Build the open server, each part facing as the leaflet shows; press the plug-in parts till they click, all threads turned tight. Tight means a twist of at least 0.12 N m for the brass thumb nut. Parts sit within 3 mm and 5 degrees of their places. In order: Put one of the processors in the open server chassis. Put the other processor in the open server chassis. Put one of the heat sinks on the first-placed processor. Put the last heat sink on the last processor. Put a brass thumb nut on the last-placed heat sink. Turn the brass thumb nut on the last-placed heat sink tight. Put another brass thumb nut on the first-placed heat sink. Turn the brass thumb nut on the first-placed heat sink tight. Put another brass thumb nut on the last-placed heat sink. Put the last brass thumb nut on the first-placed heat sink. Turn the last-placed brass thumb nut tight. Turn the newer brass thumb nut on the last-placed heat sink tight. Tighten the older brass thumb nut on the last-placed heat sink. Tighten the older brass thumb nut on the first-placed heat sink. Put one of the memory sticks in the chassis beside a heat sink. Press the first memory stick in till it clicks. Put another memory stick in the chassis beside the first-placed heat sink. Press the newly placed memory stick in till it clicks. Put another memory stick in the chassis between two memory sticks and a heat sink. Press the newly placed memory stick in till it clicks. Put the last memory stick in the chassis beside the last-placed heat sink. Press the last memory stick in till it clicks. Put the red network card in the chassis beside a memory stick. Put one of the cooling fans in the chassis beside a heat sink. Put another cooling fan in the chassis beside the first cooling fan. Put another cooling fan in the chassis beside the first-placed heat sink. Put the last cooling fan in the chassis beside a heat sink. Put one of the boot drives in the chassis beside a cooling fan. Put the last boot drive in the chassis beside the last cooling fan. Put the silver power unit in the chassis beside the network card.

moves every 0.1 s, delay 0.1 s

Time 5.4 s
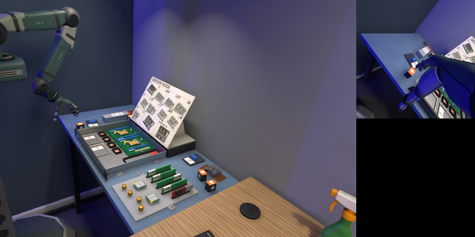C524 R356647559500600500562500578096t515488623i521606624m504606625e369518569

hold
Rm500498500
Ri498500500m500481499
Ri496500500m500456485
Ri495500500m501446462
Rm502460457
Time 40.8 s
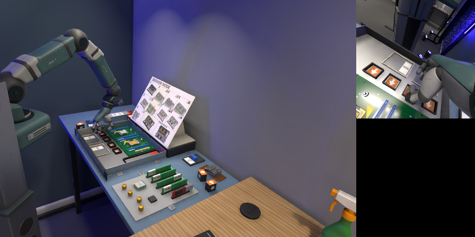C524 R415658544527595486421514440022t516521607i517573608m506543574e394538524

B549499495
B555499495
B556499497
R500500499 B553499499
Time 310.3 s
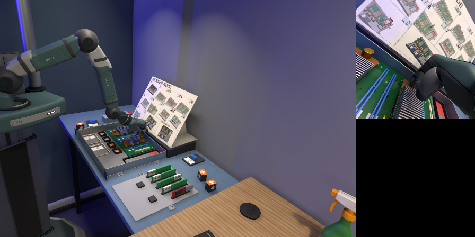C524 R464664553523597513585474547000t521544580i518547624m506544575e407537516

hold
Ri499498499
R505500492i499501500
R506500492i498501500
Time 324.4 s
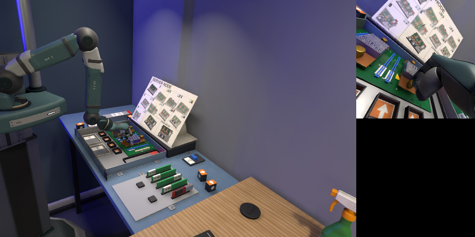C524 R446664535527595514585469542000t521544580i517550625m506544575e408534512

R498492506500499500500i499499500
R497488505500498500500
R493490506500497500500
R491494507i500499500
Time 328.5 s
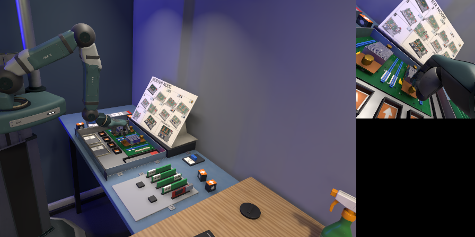C524 R441662539527595515583469546000t521544580i517548625m506544575e405533515

R503506492500502500500
R504502491500502500500
R504501492500502500500
R504501492
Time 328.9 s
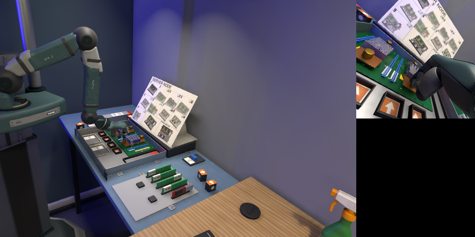C524 R442664538528595514584469544000t521544580i518548625m506544575e407534514

R504501492500501500500
R505501493i499500500
R506501493i498501500
R507501494
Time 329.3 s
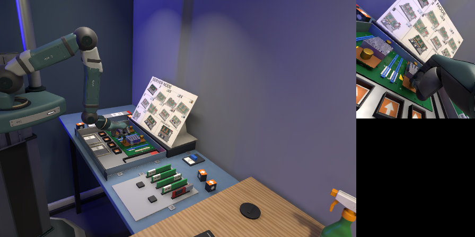C524 R443664538528595514585469543000t521544580i518546624m506544575e407534514

R507501494
R507500493i498503501
R505500494
R504500495i498504501
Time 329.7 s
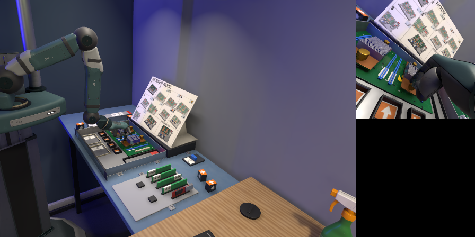C524 R446664536528595514585469542000t521544580i517550625m506544575e407534513

R500497501
R498492506499499500500
R496488506500498500500
R493490505500498500500
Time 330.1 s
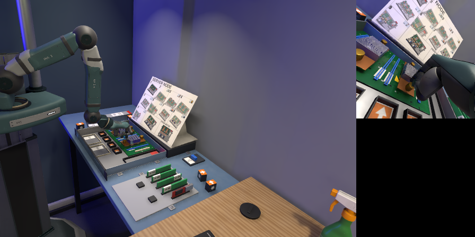C524 R444660538527595514584469544000t521544580i517547624m506544575e405532513

R490495506500497500500i499502501
R490505504i500501501
R492512499
R498511494500501500500i500499500
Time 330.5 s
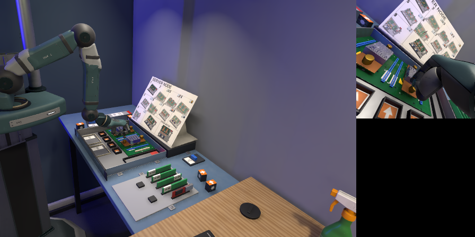C524 R441662539527595515583469546000t521544580i517548624m506544575e405533515

R503506491500502500500
R505502491500503500500
R505501491
R504501491500502500500
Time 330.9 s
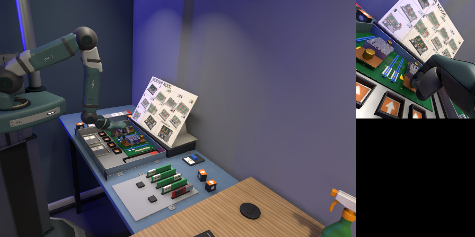C524 R442664538528595514584469544000t521544580i518547624m506544575e406534514

R504501491
R506501492
R507501493
R508501493
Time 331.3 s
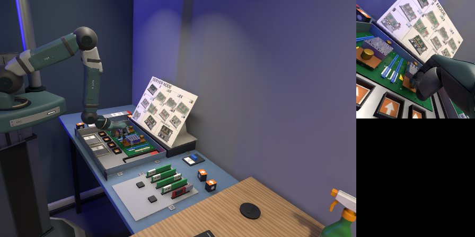C524 R442663538528595515585469543000t521544580i518544623m506544575e407534514

R508501493i498505502
R508501493
R507501494i498508503
R507500494i498508503
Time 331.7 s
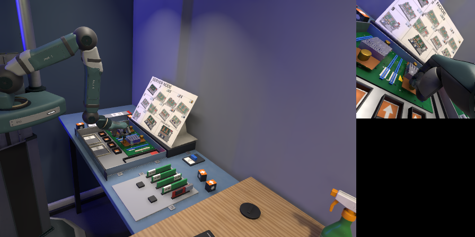C524 R443664538527595515585469543000t521544580i519541622m506544575e407534514

R507498495i497509503
R505493497
R503487498499499499500i497511504
R498487501499498499500i497511504
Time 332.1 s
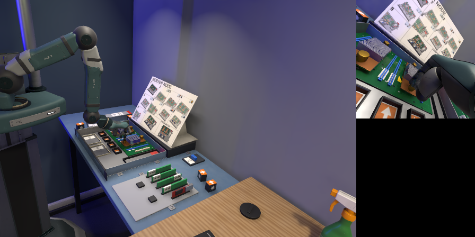C524 R445660537527595514585469543000t521544580i517549625m506544575e406532513

R491494506499497500500i498507502
R489505508500497500500i499500500
R492512503i500497499
R498511496500500500500i501496499
